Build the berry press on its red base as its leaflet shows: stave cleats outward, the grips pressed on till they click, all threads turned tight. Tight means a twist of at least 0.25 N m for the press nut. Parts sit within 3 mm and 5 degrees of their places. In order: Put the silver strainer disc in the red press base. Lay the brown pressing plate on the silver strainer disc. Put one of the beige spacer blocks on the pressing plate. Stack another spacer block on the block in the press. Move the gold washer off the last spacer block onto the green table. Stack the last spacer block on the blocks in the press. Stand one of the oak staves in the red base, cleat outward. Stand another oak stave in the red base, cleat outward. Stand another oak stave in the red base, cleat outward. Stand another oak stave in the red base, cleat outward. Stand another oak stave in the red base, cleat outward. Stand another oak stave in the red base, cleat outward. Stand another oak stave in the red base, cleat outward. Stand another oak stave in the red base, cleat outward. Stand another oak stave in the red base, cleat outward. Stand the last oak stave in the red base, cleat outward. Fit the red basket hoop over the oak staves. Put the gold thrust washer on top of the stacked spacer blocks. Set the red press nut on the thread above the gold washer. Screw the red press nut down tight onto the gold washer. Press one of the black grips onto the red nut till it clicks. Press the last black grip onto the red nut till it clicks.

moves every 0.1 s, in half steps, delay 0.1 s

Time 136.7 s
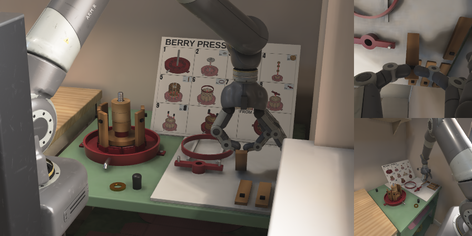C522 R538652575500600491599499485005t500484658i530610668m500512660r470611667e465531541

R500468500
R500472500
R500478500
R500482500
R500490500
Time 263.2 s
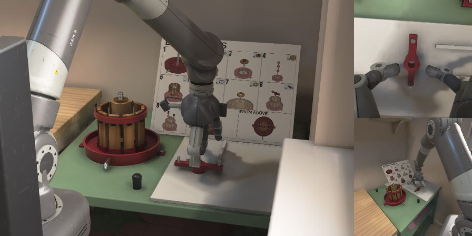C522 R513665587500600500524500597048t500463658i530625657m500535660r470624657e449538537

R499520497m500495500
R499538497500502500500m500495500
R499534497t500505500m500495500
R500520500t500506500m500495500
R500508500m500495500
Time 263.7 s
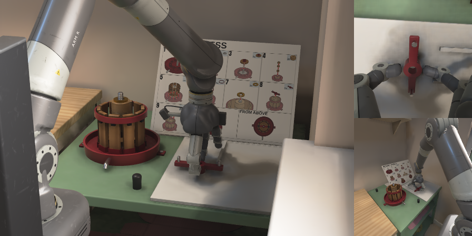C522 R512671587500600500525500597037t500468658i530625657m500528660r470624657e451541540

R500504500t500499500m500495500
Rt500500499i500499501m500497499r500500501
R500502500t500503498i500496503m500494497r500498503
Rt500506497i500492507m500491495r500493506
Ri500493506r500492507
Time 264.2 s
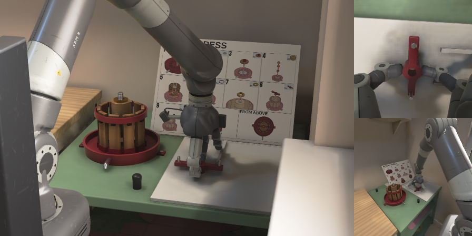C522 R513672587500600500525500597032t500470658i530622659m500525660r470624658e451541540

Rt500507498i500492506m500491497r500489509
R499500497i500491507r500490507
R499490497m500490497r500491507
R498474499i500492506m500490496r500492506
R491448507i500492506r500492505
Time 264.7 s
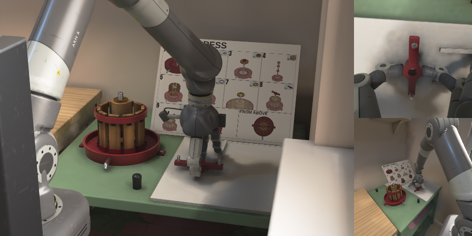C522 R512671587500600501525499597031t500471658i530615665m500525660r470613667e451539538

R479424515i500492505r500497502
R462414528r500498501
R450416540i500497502r500497502
R442424547i500496502
R435430550499498502500
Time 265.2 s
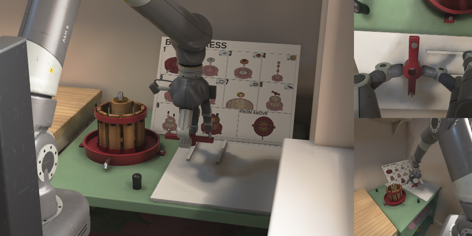C522 R503651594500600501525499597031t500471658i530606671m500525660r470606672e441533531

R431436552500490500500
R430440554500480500500i500497501
R428444555499470502500i500496502
R428446557499462502500
R426452558500460500500i500496502
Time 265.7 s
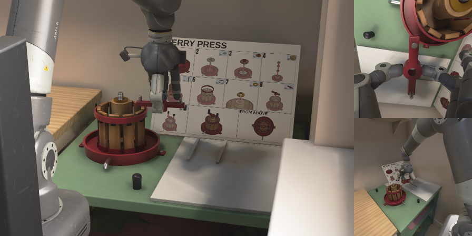C522 R484634608500600500507500600031t500471658i530599675m500525660r470604673e434531529

R423458559500460500500
R422468560500460500500
R425484560500460500500
R444510543500472500500
R468530523499484502500
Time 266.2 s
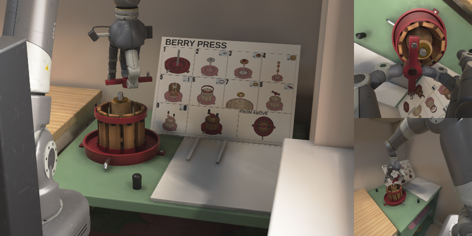C522 R463626624501600500470500595031t500471658i530596676m500525660r470604673e431533534

R489524507
R499508502
hold
hold
R503500499506504501500
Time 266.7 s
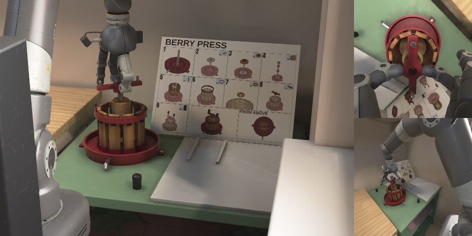C522 R460630626500600500466500594031t500471658i530596676m500525660r470604673e431534536

R503500499508508502500
R503498499506506501500
R502502501
R500504500
R500504500
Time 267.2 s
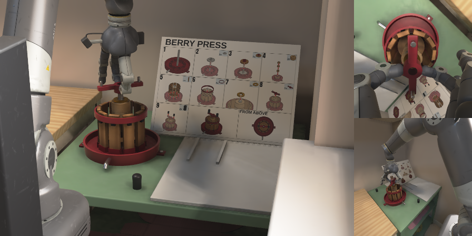C522 R461631626499600504469496595031t500471658i530596676m500525660r470604673e431533534

R500506500
R500506500
R500504500
R500504500500504500500
R501502498500524500500e489500503
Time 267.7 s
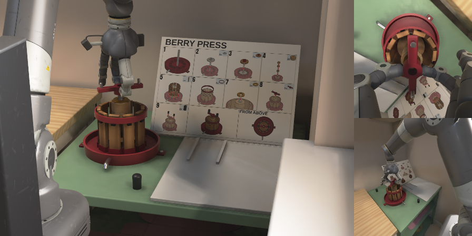C522 R461632626499600504470496595030t500471658i530596676m500525660r470604673e431533535

R501502498500546500500
R499504497500570500500
R499502497500588500500
R499502497499596502500
R499502497500598500500
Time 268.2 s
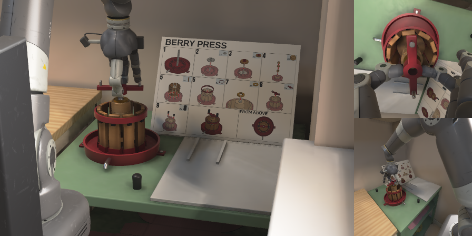C522 R461632626501600504529496595030t500471657i530596676m500525660r470604673e426533535

R499502497500600500500
R499502497500600500500
R498502499500600500500
R498502499500600500500
R498502499500604500500e471512517
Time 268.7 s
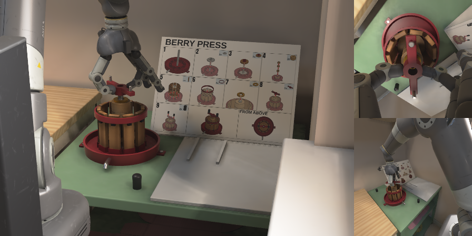C522 R461633626504600501595496530030t500471657i530596676m500525660r470604673e421535538

R498502499500606500500
R498502499500604500500
R498502499500600500500
R500502500500574500500
R500502500500534500500
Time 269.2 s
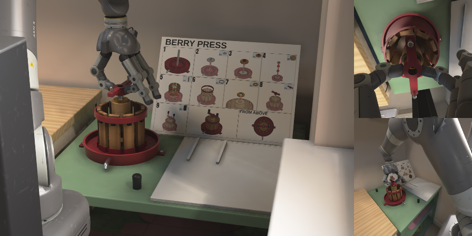C522 R460633625503600497579496439030t500471657i530596676m500525660r470604673e414538543

hold
hold
Rt500504499i500499500m500492496
Rt500500504i500498500m500498504r500498500
Rt500480518i500497501m500521518r500494503
Rt500455521i500497501m500549520r500490504
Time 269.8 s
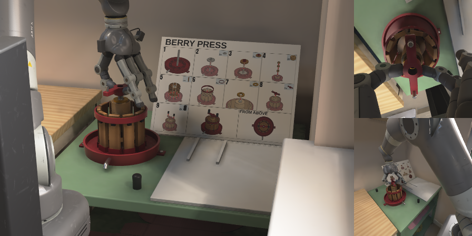C522 R460633625503600497574496432040t500467664i530594677m500529668r470601674e414538543

Rt500443512i500497501m500558511r500490504
R500500500t500460503i500498501m500539501
hold
Rt500491498m500508498
Rt500494498
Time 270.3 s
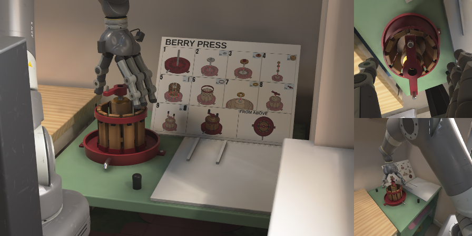C522 R461633625503600497574496433152t500412678i530591678m500587679r470592678e414538543

R503496499t500501498i500495500m500498499r500495500
R516484489503500502500t500510499i500487501m500489500r500487501
R531472479506500506500t500510499i500488500m500489500r500488500
R543478479t500509499i500489499m500489499r500489499
R547492488t500507499i500490499m500490499r500489499
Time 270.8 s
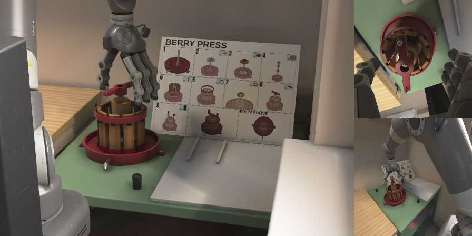C522 R467629622500600500574500433133t500420676i530576678m500576678r470577678e417536540

R552500503t500507500i500489500m500489500r500488500
R559500510t500507500i500495500m500495500r500494500
R561502499t500507500i500495500m500496500r500496500
R554502481t500502500i500499500m500499500r500499500
R539500458t500503502i500496501m500496501r500496501
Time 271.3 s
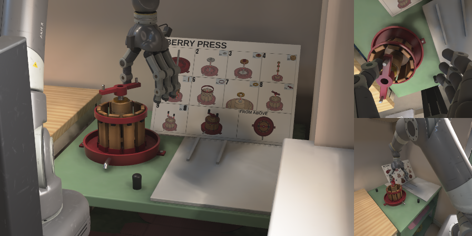C522 R481629621500600500574500433115t500428676i530566678m500566678r470566678e423539544

R520500447t500513503i500492501m500491501r500491501
R498500441t500523502i500488501m500487501r500487501
R477500442t500523500i500489500m500489500r500489500
R455500450500500500500t500496497i500506499m500507499r500507499
R441500467t500486497m500510499
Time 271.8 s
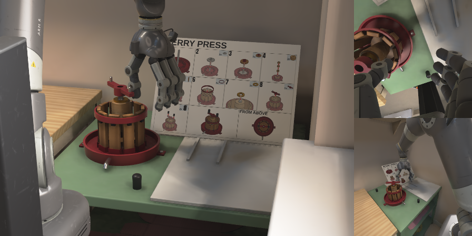C522 R479629606500600501574500433086t500446678i530556679m500555679r470555679e422531531

R434500489t500483496
R433502514t500488497
R445502537t500491498r500501500
R459502552
R483500564t500496500
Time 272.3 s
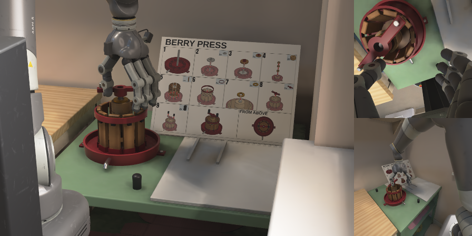C522 R464630611500600500574500433112t500429674i530564678m500564678r470564678e418530529

R505500566t500499500
R531502558t500500501
R549502546t500502501
R562502525t500503501
R567502501t500504501
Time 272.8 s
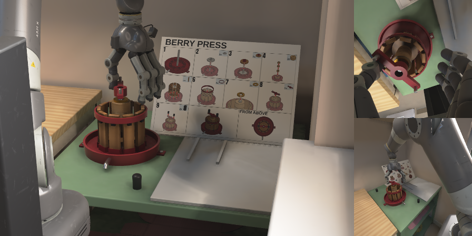C522 R472630625500600499574500433113t500428675i530564678m500564678r470564678e420539544

R564500475t500505501
R552498456t500505501
R531500441t500505501
R510500433t500505501
R484500437
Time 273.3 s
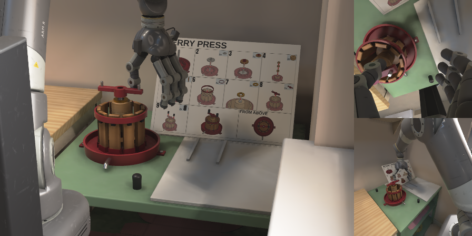C522 R483630613500600500574500433108t500433676i530564678m500564678r470565678e424535538

R463500445t500503500
R444502464
R435500484
R434500509
R439500531t500499500e475504511
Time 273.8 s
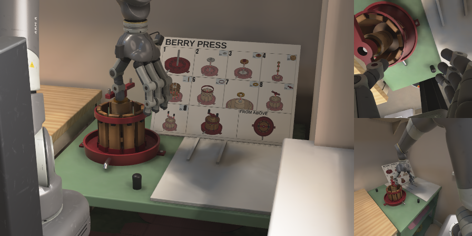C522 R469630606500600501574500433104t500436676i530564678m500564678r470565678e420529526

R457502551t500498500
R475502564t500497500
R503502565t500497500
R527502560t500496499
R547502547
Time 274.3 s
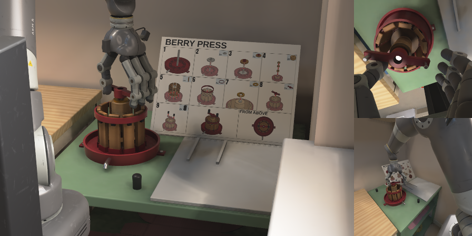C522 R465631621500600499574499433107t500434676i530564678m500564678r470565678e417536539

R560502529
R567500505t500499500
R564500482
R552500459t500501500
R537500443t500503500
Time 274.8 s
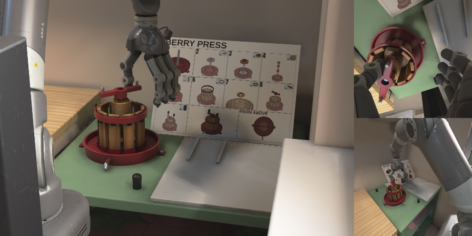C522 R481631621500600500574500433111t500430675i530564678m500564678r470565678e424538544

R511500434t500503501
R490500436t500503501
R466500444t500503501
R453500458
R465500477
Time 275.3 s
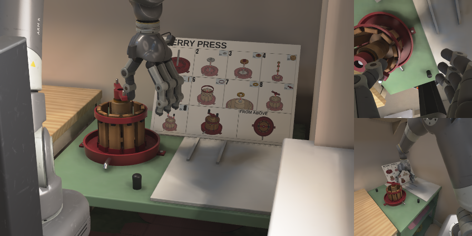C522 R477631605500600501574501433107t500434676i530564678m500564678r470565678e422530530

R488500493
hold
Rt500499499
R496500500
R473500502t500499500
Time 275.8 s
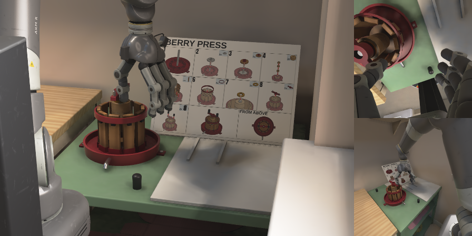C522 R476632604500600500574500433107t500434676i530564678m500564678r470565678e421530528

R448500509
R441500525t500498500
R449500542
R469502556
R488502563
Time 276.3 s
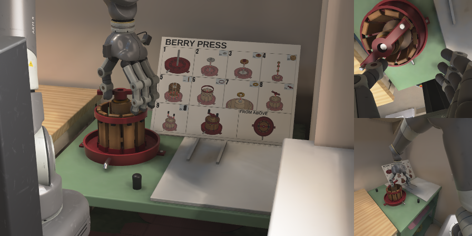C522 R463632613500600500574500433107t500434676i530564678m500564678r470565678e417531531

R513502559t500498499
R533502555t500498500
R549500539t500498500
R559500522
R563500500
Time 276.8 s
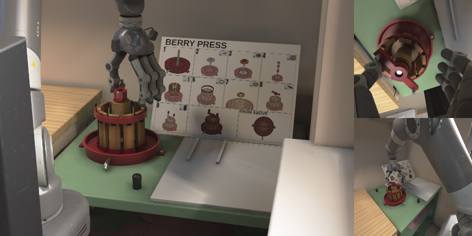C522 R472632625500600499574500433110t500431676i530564678m500564678r470565678e421539545

R561502480t500501500
R549502462
R535500446t500502500
R514498438t500503500
R493500438
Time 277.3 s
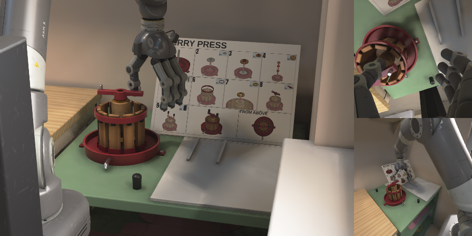C522 R483632614500600500574500433109t500432676i530564678m500564678r470565678e425535540

R472500446t500503500
R456500457
R444500473
R438500491
R445502509
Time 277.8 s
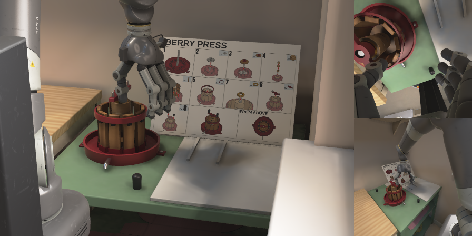C522 R472632604500600501574500433106t500435676i530564678m500564678r470565678e421529526

R458502519
R471500525t500499500
R477500526t500498500
R484500527
R487500529t500497500
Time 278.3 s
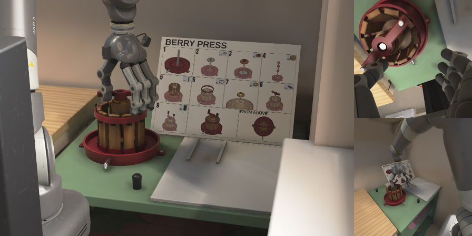C522 R464633610500600500574500433104t500437676i530564678m500564678r470565678e418530529

R492502528t500495500
R495502527t500493500
R499502521t500490500
Rt500487499
R502502513t500485498
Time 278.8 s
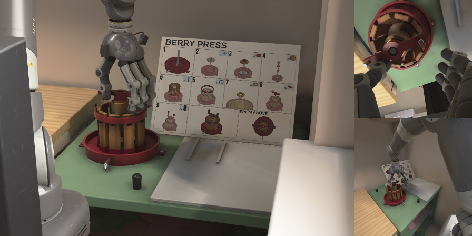C522 R463633614500600500575500434099t500442677i530564678m500564678r470565678e418531532

Rt500483498
R501500510t500493499i500495500m500495500r500495500
R502496497t500505499i500488500m500488500r500487500
R504486481t500506499i500487500m500488500
R507454474t500506499i500488500m500488500r500488500
R509432470t500505500i500488500m500488500r500488500
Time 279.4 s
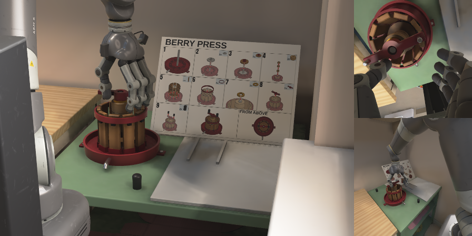C522 R463630611500600500575500434085t500445676i530553678m500553678r470553678e419529527

R513466447498502499500t500504500i500488500m500488500r500488500
R520518421497502498500t500509500i500488500m500488500r500488500
R523552411495502497500t500511500i500495500m500495500r500495500
R523566416t500512500i500495500m500495500r500495500
R517574424497498498500t500501500i500499500m500499500r500499500
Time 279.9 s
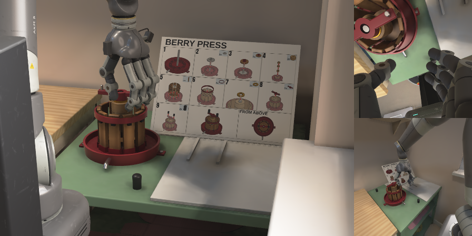C522 R468631593502600499574498432060t500455676i530538678m500538678r470538678e423525513

R516576426498498496500t500506498i500494499m500494499r500494499
R516578426496500495500t500504500i500497500m500497500r500497500
R517580429t500505500
R514580441498500496500t500502500m500499500
R511572455t500511498i500494499m500494499r500494499
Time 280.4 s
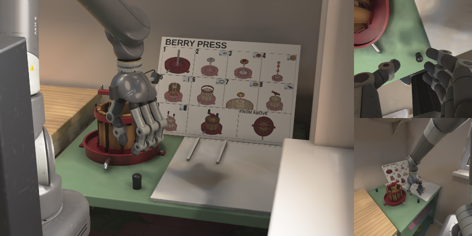C522 R473653573504600496574494433049t500462676i530534678m500534678r470534678e424524512

R504542477t500502500i500500501m500501500r500500501
R502512492i500501500m500502500r500501500
hold
hold
hold
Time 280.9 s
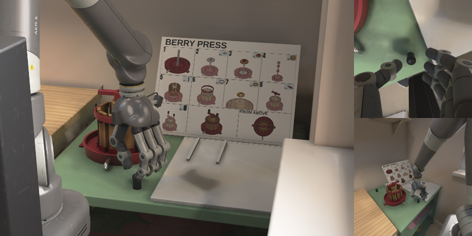C522 R474660569505600496574493433046t500465675i530534678m500534678r470534678e424525514

hold
R499522502t500508500i500492500m500492500r500492500e490508529
R498544503t500511500i500489500m500489500r500489500e487516548
R499540502t500511500i500489500m500489500r500489500
R499524497t500511500i500489500m500489500r500489500
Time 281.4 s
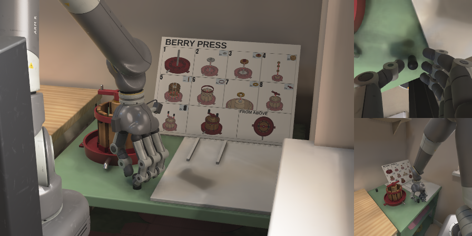C522 R473667569505600495574493433028t500473676i530524678m500525678r470524678e423527522

R501510498t500503500i500499500m500499500r500499500
R499506502t500511496i500494498m500495498r500494498
Rt500519491i500491496m500490496r500491496
Rt500524489i500487495m500486495r500487495
Rt500519491i500491497m500484495r500491497
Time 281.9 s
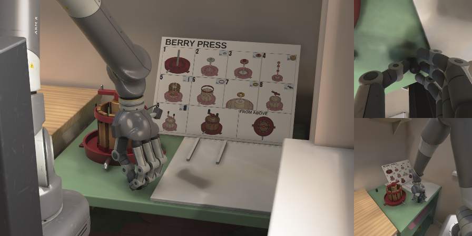C522 R473669569505600496574493433017t500485672i530512674m500525678r470512674e423528523

R500496500t500516493i500494499m500478493r500494499
R500486500t500513495m500475492
R500470504500502500500t500512496
R500448523500504500500t500511496i500500501m500476492r500500501
R502430548500508500500t500510497i500501501m500481495r500501501
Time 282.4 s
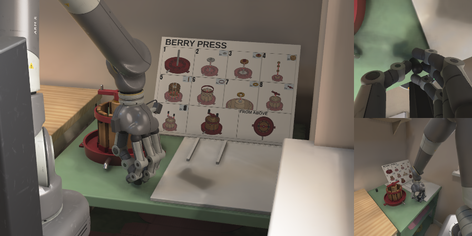C522 R473662571505600496573493432017t500486673i530506674m500525679r470506674e423526518

R501422564497510501500t500508497i500502501m500483495r500502501
R500418570497510501500t500506498i500503501m500484495r500503501
R500416574500510500500t500503499i500504502m500485496r500504502
R500416574500512500500t500502500i500504502m500487496r500504502
R501418575500512500500t500502499i500504501r500504501
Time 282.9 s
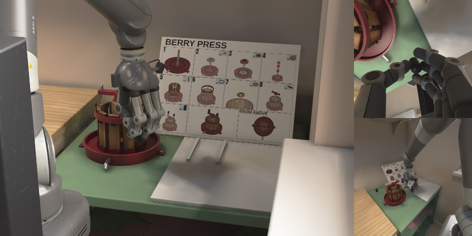C522 R473639590505600495566493425018t500483675i530510676m500524679r470511676e421527520

R500420577500510500500t500502500i500503501r500503501
R499422579499510502500i500503501m500490497r500503501
R500426582499512502500t500503499m500489497
R503436588500512500500i500501500r500501500
R500452589500510500500t500505498
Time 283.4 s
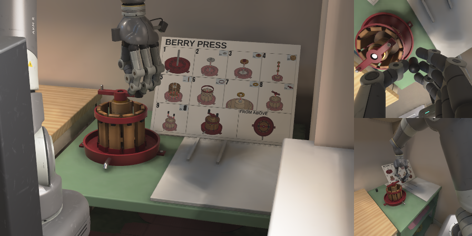C522 R474618612504600494557493418018t500480676i530514677m500521679r470514677e419532534

R501492568500508500500
R500526542
R500524519502502501500
R501508505t500507498i500499500m500490497r500499500
hold
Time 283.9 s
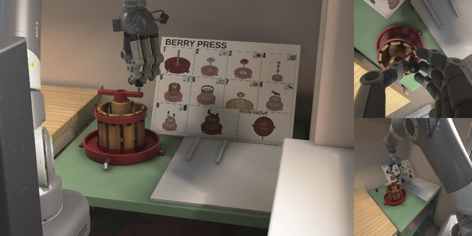C522 R474619622504600494554493416018t500480676i530514677m500521679r470514677e419538544

hold
R498504503t500506498m500491497
R497508505t500505498
R498512503
R499514502t500504498i500501500m500492497r500501500
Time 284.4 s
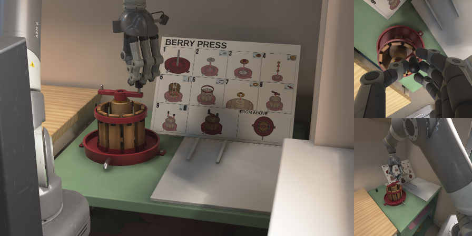C522 R473621623504600494554493416018t500480676i530513677m500521679r470513677e419539544

R500516500
R500516500t500505499m500491497
R500510500t500507498i500499500m500490497r500499500
Rt500509498i500498500m500489497r500498500
hold
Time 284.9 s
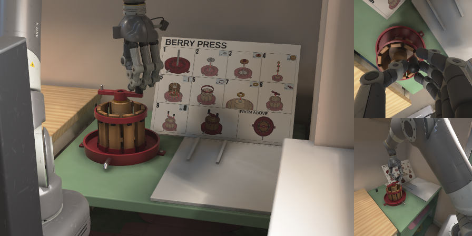C522 R473624623504600494554493416018t500480676i530513677m500521679r470513677e418539545

Rt500507498m500490497
Rt500507497m500488496
R501502498t500514494i500496498m500484494r500496498
Rt500521491i500493497m500481493r500493497
R499506502t500521490i500493497m500480492r500493497
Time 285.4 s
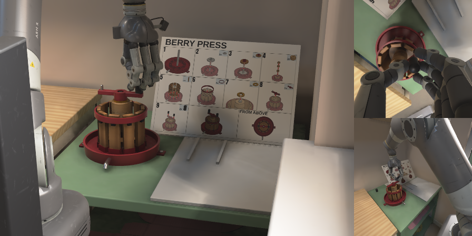C522 R473624623504600494554493416017t500482676i530509675m500522679r470509675e418539545

R497512501m500479492
R498516499t500519492m500477492
R498520499t500517493
R498524499i500499500m500476491r500499500
R499524497
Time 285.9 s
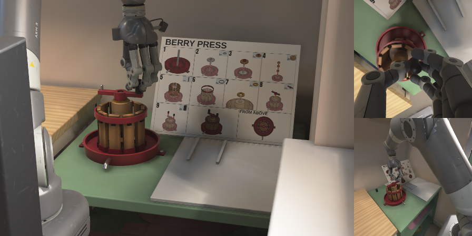C522 R473626624504600495554493416016t500485674i530505673m500524679r470505673e418539545

R499524497t500519491m500480494
R499522497
R500512496
R501502494
R501498494
